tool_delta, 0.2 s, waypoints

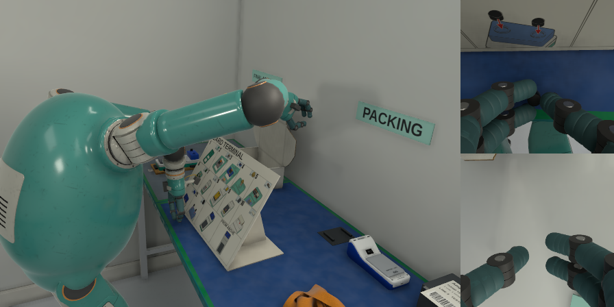R 262 310 1178, 66 49 57, 31 -87 39, 13, tips 0 -16 145, 12 15 146, -12 15 147. L -150 625 1048, 5 100 1, 40 -1 -92, 2, tips 0 11 146, 12 -9 147, -12 -8 146. Base. Camera 659, 1 35 94, 100 -4 0

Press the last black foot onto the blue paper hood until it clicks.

R500500500500500500501t500500500i500501500m500501500 L500489470500500505498t500499499i500501500m500501500 B500500500
